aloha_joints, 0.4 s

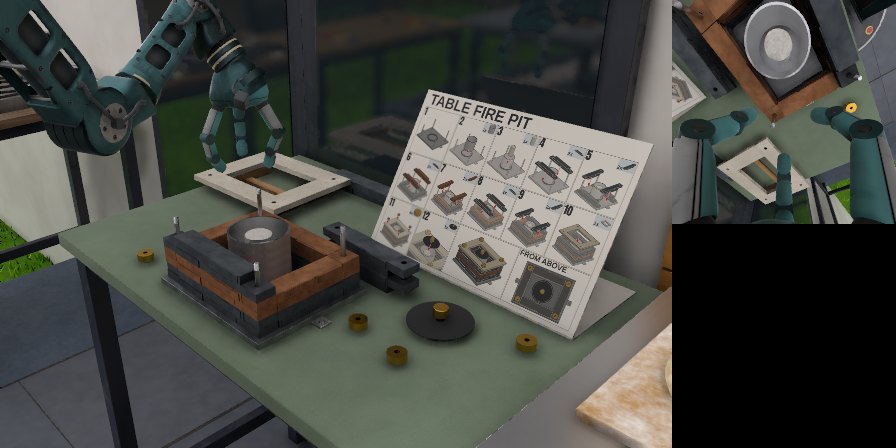R joints -12 26 94 -43 -109 -115, 518 20 198, 0 -1 -100, -32 95 -1, 73, tips 0 -44 152, 38 22 153, -39 22 152. Torso joints 833. Base. Camera -245 -785 603, 70 56 -44, 62 -79 -2
[-0.210, 0.453, 1.648, -0.749, -1.900, -2.014, 0.49, 0.000, -0.044, 0.152, 0.038, 0.022, 0.153, -0.039, 0.022, 0.152, 0.833, 0.000, 0.000, 0.000]

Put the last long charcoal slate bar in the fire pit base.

[-0.221, 0.482, 1.601, -0.745, -1.887, -1.988, 0.49, 0.000, -0.045, 0.152, 0.038, 0.022, 0.153, -0.039, 0.023, 0.152, 0.833, 0.000, 0.000, 0.000]
